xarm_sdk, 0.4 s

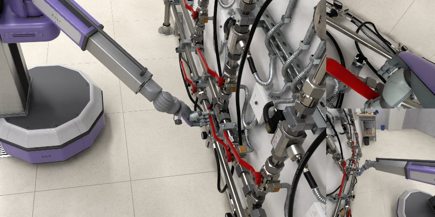R 754 -481 511, 100 -9 -1, 1 15 -99, 62, tips 16 1 124, 21 77 123, 4 78 123, -12 78 119, -27 80 107. Camera 356 -1398 1634, 14 66 -74, 99 -16 5
arm.set_servo_cartesian([753.9, -480.6, 511.1, -90.3, 8.8, -95.1])
arm.set_gripper_position(563)
arm.move_thumb(15.6, 0.8, 123.6)
arm.move_index(20.9, 77.2, 123.0)
arm.move_middle(4.1, 77.7, 122.9)
arm.move_ring(-12.4, 78.1, 119.2)
arm.move_little(-27.3, 79.8, 106.8)

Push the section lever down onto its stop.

arm.set_servo_cartesian([754.4, -479.9, 468.8, -89.9, 0.1, -95.0])
arm.set_gripper_position(341)
arm.move_thumb(15.0, 33.9, 115.5)
arm.move_index(21.0, 76.7, 123.1)
arm.move_middle(4.2, 76.9, 122.9)
arm.move_ring(-12.9, 78.2, 119.6)
arm.move_little(-27.2, 79.7, 106.9)
